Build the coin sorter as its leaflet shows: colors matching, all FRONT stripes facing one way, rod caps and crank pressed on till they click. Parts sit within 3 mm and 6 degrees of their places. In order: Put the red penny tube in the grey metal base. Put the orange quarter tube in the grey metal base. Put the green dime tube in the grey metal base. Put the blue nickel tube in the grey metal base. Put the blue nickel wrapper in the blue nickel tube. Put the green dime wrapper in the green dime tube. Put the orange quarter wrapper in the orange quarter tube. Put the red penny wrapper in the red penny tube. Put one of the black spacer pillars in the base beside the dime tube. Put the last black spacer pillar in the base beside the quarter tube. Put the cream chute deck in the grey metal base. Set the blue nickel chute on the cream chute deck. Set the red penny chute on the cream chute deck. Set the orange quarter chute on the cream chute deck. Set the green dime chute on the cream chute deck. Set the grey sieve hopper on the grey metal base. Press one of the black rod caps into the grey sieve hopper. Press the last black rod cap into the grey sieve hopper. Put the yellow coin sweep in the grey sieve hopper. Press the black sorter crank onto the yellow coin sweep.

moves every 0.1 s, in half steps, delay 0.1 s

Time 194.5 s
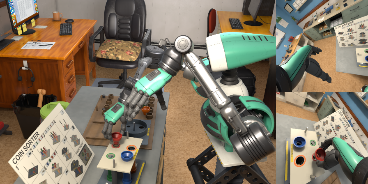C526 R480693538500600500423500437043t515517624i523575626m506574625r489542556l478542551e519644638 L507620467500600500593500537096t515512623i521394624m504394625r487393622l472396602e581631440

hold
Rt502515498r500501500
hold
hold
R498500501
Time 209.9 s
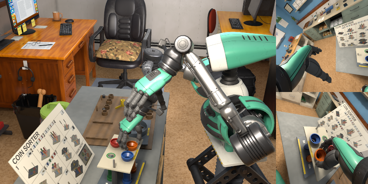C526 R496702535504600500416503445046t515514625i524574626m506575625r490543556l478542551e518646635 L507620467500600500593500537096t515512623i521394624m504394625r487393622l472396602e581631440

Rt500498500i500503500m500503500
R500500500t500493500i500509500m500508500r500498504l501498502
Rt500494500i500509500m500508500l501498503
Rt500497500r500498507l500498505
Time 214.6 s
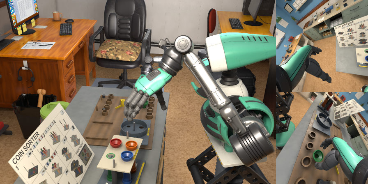C526 R510725677500600500464500407062t515508625i524585626m506585625r490541566l478539559e596663687 L507620467500600500593500537096t515512623i521394624m504394625r487393622l472396602e580631440

R498518501
hold
hold
hold
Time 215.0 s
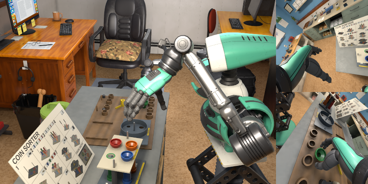C526 R509728678500600500464500407062t515508625i524585626m506585625r490541566l478539559e595663687 L507620467500600500593500537096t515512623i521394624m504394625r487393622l472396602e580631440

Rt500505500i500496500m500495500
hold
Ri500496500m500495500
Rt500504500i500495500m500495500
Rt500504500i500495500m500495500
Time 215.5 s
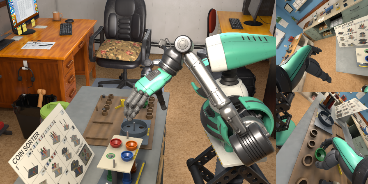C526 R509728678500600500464500407053t515513625i524581626m506580625r490541566l478539559e595663687 L507620467500600500593500537096t515512623i521394624m504394625r487393622l472396602e580631440

Rt500504500i500494500m500495500
Rt500504500i500494500m500495500
Rt500499500i500494500m500499500
Rt500502499i499498499m500499499
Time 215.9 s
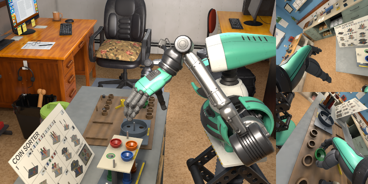C526 R509728678500600500464500407045t515515625i524575626m506576626r490541566l478539559e595663687 L507620467500600500593500537096t515512623i521394624m504394625r487393622l472396602e580631440

Rt500509499i499497499m500497499r500500498l501500499
Rt501516498i499495499m500494498r500500497l501500497
Rt501516498i499494499m500493498
R500492500t501515498i499492499m500492498r499500497l501500497
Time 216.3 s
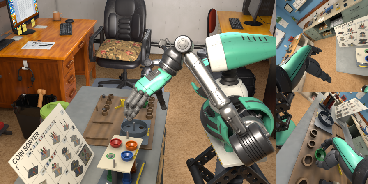C526 R509728678500600500464500407043t515517624i524574625m506575625r491541564l479539557e595663687 L507620467500600500593500537096t515512623i521394624m504394625r487393622l472396602e580631440

R500480500r499500497l501501498
R498464488500502500500l500501498
R493446469r500500497l500500498e510502500
R486440442499504498500l500500498e503504497
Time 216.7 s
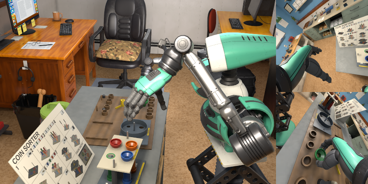C526 R509723676500600500464500407043t515517624i524574626m507574625r490541561l479540554e597663687 L507620467500600500593500537096t515512623i521394624m504394625r487393622l472396602e580631440

R479446414499506498500e496502501
R476456398500506500500t501515497r500501497l500501498
R475462391500506500500
R475462391500506500500
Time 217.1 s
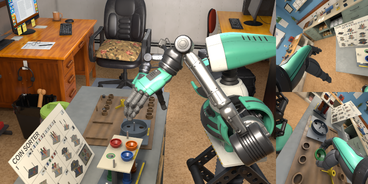C526 R505713658500600501460501408043t515517624i524574626m507574625r490541558l479540552e594663687 L508620467500600500593500537096t515512623i521394624m504394625r487393622l472396602e580631440

R477462393498506501500
R475462394498506501500t501515498r500501499l500501499
R475462394498506501500
R475462391499506498500
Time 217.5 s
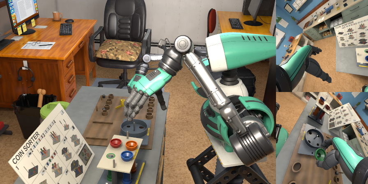C526 R500705635500600501456501410043t515517624i524574626m507574625r490542556l478541551e585660688 L508620467500600500593500537096t515512623i521394624m504394625r487393622l472396602e580631440

R475464391497506500500
R475466391498506501500
R475468391498506501500
R475468391500506500500e410478475
